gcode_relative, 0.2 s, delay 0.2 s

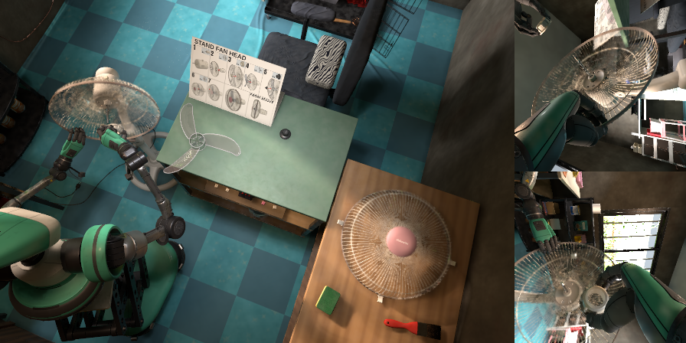R 572 -198 974, 82 8 -56, 15 92 35, 50, tips 15 12 125, 24 78 125, 6 77 125, -10 42 56, -22 42 51. L 698 67 729, 98 -2 -21, -10 81 -57, 0, tips 15 -42 124, 21 -54 125, 4 -60 124, -12 -57 120, -27 -56 108. Base. Camera -28 -721 2259, 28 -3 -96, -10 -100 0

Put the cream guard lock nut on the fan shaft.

T1 G91 G1 X14.1 Y26.8 Z-37.9 A-1.7 B-0.9 C3.6 S35.1
T2 G91 G1 X0.0 Y0.0 Z0.0 A0.0 B0.0 C0.0 S0.0
